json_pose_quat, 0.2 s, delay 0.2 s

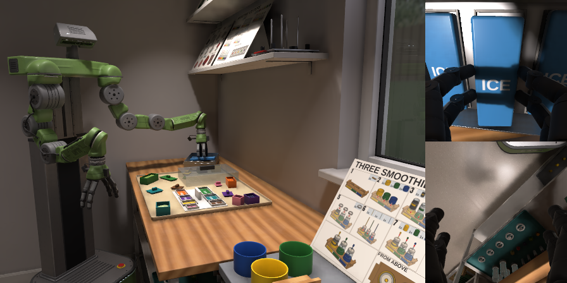R 400 -229 37, 0 0 -100, 0 100 0, 126, tips 18 -74 147, 18 74 147, -18 74 147, -18 -74 147. L 397 649 45, 9 -8 -99, -34 93 -10, 50, tips 18 33 146, 18 -33 146, -18 -33 146, -18 33 146. Base. Camera 1400 -1164 480, -45 88 -16, 89 45 -1
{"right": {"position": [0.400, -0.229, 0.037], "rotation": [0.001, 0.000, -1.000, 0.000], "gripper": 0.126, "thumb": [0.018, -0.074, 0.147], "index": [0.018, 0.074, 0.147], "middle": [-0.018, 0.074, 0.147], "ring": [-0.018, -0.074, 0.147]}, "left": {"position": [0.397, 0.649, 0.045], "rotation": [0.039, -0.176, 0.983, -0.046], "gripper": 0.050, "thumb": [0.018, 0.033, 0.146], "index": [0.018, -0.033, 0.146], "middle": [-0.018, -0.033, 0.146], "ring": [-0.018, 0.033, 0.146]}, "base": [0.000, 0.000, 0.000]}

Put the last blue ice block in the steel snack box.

{"left": {"position": [0.390, 0.652, 0.036], "rotation": [0.039, -0.176, 0.983, -0.042], "gripper": 0.035, "thumb": [0.018, 0.016, 0.142], "index": [0.018, -0.008, 0.139], "middle": [-0.018, -0.008, 0.140], "ring": [-0.018, 0.009, 0.140]}}
